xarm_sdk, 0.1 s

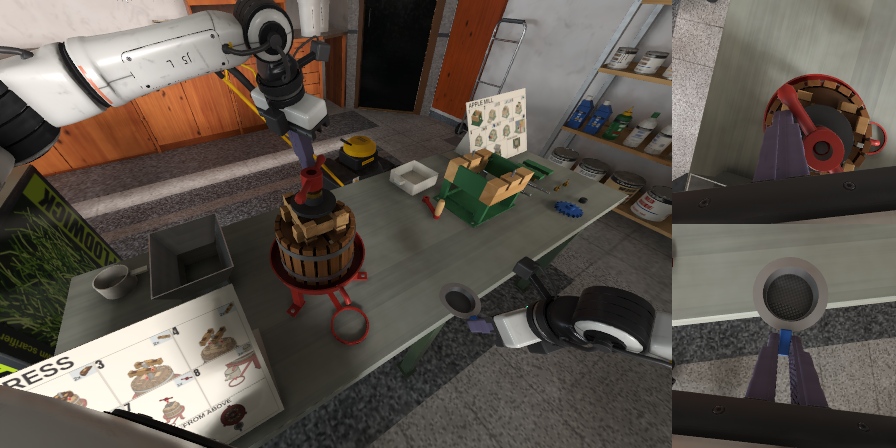R 458 -216 104, 34 19 -92, 50 -87 0, 13. L 597 203 350, 33 -4 -94, -38 -92 -9, 0. Base. Head 15 44. Camera 150 21 636, 69 19 -70, 26 -97 0
right.set_servo_cartesian([458.4, -216.1, 104.1, 180.0, -23.1, 29.7])
right.set_gripper_position(85)
left.set_servo_cartesian([597.1, 203.4, 349.9, -174.5, -18.5, -23.9])
left.set_gripper_position(0)
base.move(0.0, 0.0, 0.0)
head.move(15.0, 44.1)

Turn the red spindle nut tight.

right.set_servo_cartesian([458.4, -216.2, 104.4, 180.1, -23.2, 29.7])
right.set_gripper_position(3)
left.set_servo_cartesian([594.3, 155.0, 349.9, -176.3, -19.6, -16.9])
left.set_gripper_position(3)
base.move(-0.1, 0.0, 0.0)
